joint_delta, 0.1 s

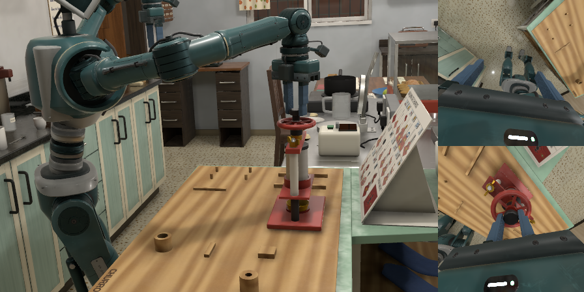R joints 113 63 -102 70 -83 101 164, 491 -483 1165, 0 0 -100, 38 -92 0, 30. L joints 143 43 -103 113 -45 98 -111, 316 157 1295, 0 0 -100, 0 -100 0, 110. Torso joints 483. Base. Camera -119 -1615 1442, 33 91 -27, 93 -35 -6

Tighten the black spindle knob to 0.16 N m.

R500500500500499500498512
